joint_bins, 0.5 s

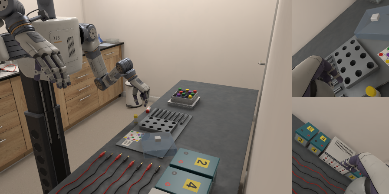R joints 102 87 -72 123 -95 85 -144, 444 -376 422, 0 0 -100, 100 0 0, 96, tips 15 -12 123, 21 106 124, 4 106 125, -13 107 122, -28 104 102. L joints -2 21 -15 133 7 -90 24, 428 195 112, 0 0 -100, -100 0 0, 18, tips 15 -24 124, 15 -71 126, 6 -43 74, -10 -41 65, -22 -39 60. Torso joints 825. Base. Camera 985 -832 632, -42 82 -38, 89 45 -1

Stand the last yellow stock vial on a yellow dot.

128 128 128 128 128 128 128 255 128 128 128 128 128 128 128 128 128 128 128 128 128 128 128 121 118 109 123 105 137 136 49 128 128 128 128 128 128 128 128 128 128 128 128 128 128 128 128 128 128 128
